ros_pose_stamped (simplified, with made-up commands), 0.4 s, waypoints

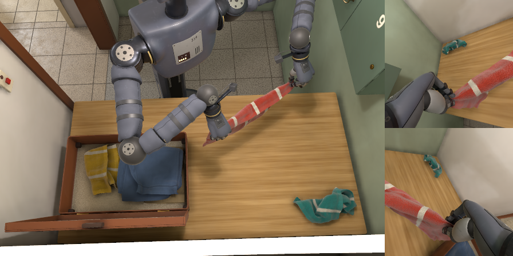R 416 -46 298, -17 0 -99, 98 3 -17, 0, tips 16 37 125, 22 52 126, 4 50 127, -13 47 122, -27 49 109. L 404 329 297, -17 0 -99, -98 -4 17, 0, tips 14 -37 125, 22 -51 126, 4 -51 126, -13 -47 121, -28 -49 109. Base. Camera 715 -332 1402, -31 17 -94, 53 85 -2
right_pose: {position: {x: 0.4163, y: -0.0458, z: 0.2978}, orientation: {x: -0.693, y: -0.715, z: 0.061, w: 0.061}}
right_gripper: {position: 0.0000}
right_thumb: {thumb_x: 0.0156, thumb_y: 0.0365, thumb_z: 0.1249}
right_index: {index_x: 0.0216, index_y: 0.0516, index_z: 0.1259}
right_middle: {middle_x: 0.0041, middle_y: 0.0501, middle_z: 0.1265}
right_ring: {ring_x: -0.0127, ring_y: 0.0469, ring_z: 0.1220}
right_little: {little_x: -0.0273, little_y: 0.0487, little_z: 0.1090}
left_pose: {position: {x: 0.4037, y: 0.3286, z: 0.2972}, orientation: {x: 0.717, y: -0.691, z: -0.061, w: 0.060}}
left_gripper: {position: 0.0000}
left_thumb: {thumb_x: 0.0138, thumb_y: -0.0369, thumb_z: 0.1250}
left_index: {index_x: 0.0223, index_y: -0.0509, index_z: 0.1259}
left_middle: {middle_x: 0.0043, middle_y: -0.0513, middle_z: 0.1264}
left_ring: {ring_x: -0.0127, ring_y: -0.0468, ring_z: 0.1215}
left_little: {little_x: -0.0280, little_y: -0.0487, little_z: 0.1091}
base: {forward: 0.0000, left: 0.0000, turn_left: 0.000}

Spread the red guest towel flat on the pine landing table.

right_pose: {position: {x: 0.4164, y: -0.0458, z: 0.2958}, orientation: {x: -0.693, y: -0.715, z: 0.061, w: 0.061}}
right_thumb: {thumb_x: 0.0217, thumb_y: 0.0825, thumb_z: 0.0969}
right_index: {index_x: 0.0183, index_y: 0.0260, index_z: 0.1119}
right_middle: {middle_x: 0.0052, middle_y: 0.0351, middle_z: 0.1178}
right_ring: {ring_x: -0.0126, ring_y: 0.0472, ring_z: 0.1220}
right_little: {little_x: -0.0270, little_y: 0.0490, little_z: 0.1087}
left_pose: {position: {x: 0.4037, y: 0.3287, z: 0.2957}, orientation: {x: 0.717, y: -0.691, z: -0.061, w: 0.060}}
left_thumb: {thumb_x: 0.0219, thumb_y: -0.0839, thumb_z: 0.0965}
left_index: {index_x: 0.0174, index_y: -0.0238, index_z: 0.1108}
left_middle: {middle_x: 0.0049, middle_y: -0.0365, middle_z: 0.1180}
left_ring: {ring_x: -0.0127, ring_y: -0.0467, ring_z: 0.1215}
